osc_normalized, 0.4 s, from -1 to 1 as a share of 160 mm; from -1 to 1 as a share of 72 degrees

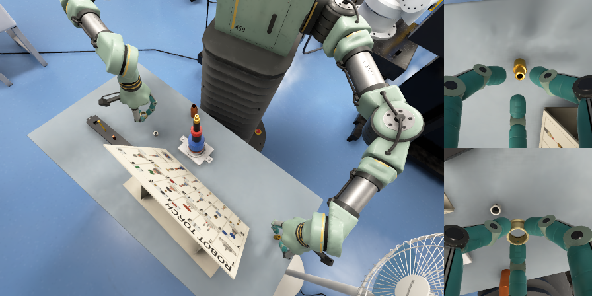R 444 -246 104, 1 0 -100, -91 -42 -1, 18, tips 0 -17 146, 14 8 146, -16 9 146. L 618 351 59, 0 -1 -100, 98 18 0, 29, tips 0 22 147, 19 -11 146, -19 -11 146. Base. Camera 746 103 744, -43 -6 -90, -39 91 12

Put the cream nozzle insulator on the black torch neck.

[0.006, 0.404, 0.406, 0.000, 0.000, 0.000, 0.95, 0.000, 0.000, 0.000, 0.000, 0.000, 0.000, 0.000, 0.000, 0.000, 0.004, -0.001, -0.002, 0.000, 0.000, 0.000, 0.59, 0.000, 0.000, 0.000, 0.000, 0.000, 0.000, 0.000, 0.000, 0.000, 0.000, 0.000, 0.000]
